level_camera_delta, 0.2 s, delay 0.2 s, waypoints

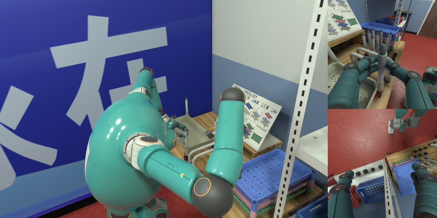R 175 561 628, 0 100 0, -13 0 99, 126, tips 0 -75 146, 12 74 147, -12 74 147. L 49 887 1252, 69 37 -63, -67 -1 -74, 10, tips 0 13 144, 12 -14 146, -12 -14 145. Base. Camera 1660, -5 48 88, 99 10 0

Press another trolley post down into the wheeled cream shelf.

R520530520508515499480t500514500i500486500m500486500 L500500502500500500501t500502500i500498500m500498500 B500500500
